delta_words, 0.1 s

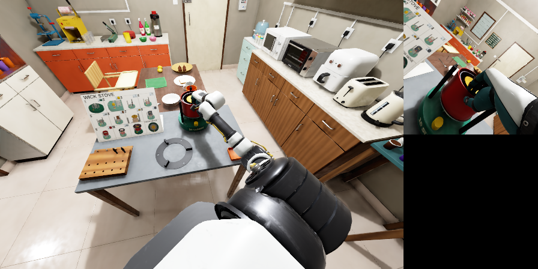R -38 496 666, -21 90 39, -47 -44 77, 12, tips 16 33 124, 21 61 126, 4 60 125, -13 60 121, -28 62 109. Base. Head -41 49. Camera 713, 0 76 65, 100 0 0

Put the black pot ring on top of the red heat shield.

R up 5 close 1t500500499i500500500m500500500r500500500l500500500 B500500500
